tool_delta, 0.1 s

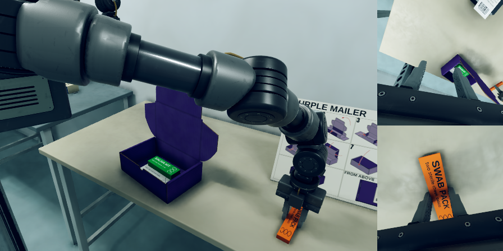R 307 551 516, 0 100 0, 79 0 -62, 32. L -279 220 1005, 9 99 -14, 98 -12 -19, 54. Base. Camera 567, 1 45 89, 100 -2 0

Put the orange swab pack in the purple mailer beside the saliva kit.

R500501494500500500468 L500501500 B500500500
